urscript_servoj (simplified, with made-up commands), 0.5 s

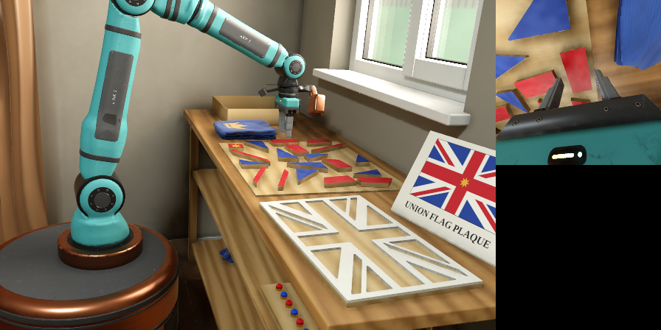R joints 15 6 110 0 64 7, 660 -166 803, 0 0 -100, 38 92 0, 59. Camera -480 -1409 1202, 59 75 -30, 79 -61 5
servoj([0.2693, 0.1025, 1.9175, -0.0027, 1.1221, 0.1267])
rq_move(118)

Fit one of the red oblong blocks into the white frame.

servoj([0.2700, 0.1029, 1.9257, -0.0021, 1.1124, 0.1248])
